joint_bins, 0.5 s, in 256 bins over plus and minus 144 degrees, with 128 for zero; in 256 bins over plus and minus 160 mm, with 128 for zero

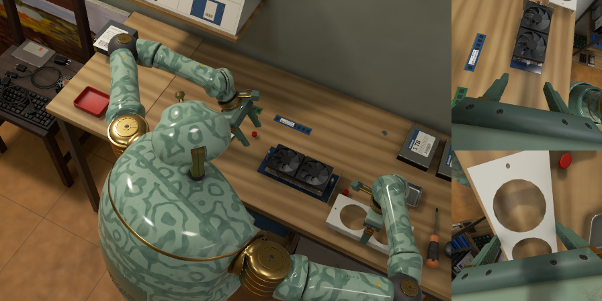R joints 90 55 -84 101 114 -104 -31, 524 -298 44, 0 0 -100, 95 32 0, 108. L joints 107 61 -102 127 104 -55 8, 463 140 110, 19 -54 -82, -94 -33 1, 72. Torso joints 218. Base. Camera -265 -467 1419, 40 39 -83, 73 -69 2

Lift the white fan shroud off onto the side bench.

126 128 128 127 126 130 127 236 128 128 128 128 128 128 128 168 128 128 128 128
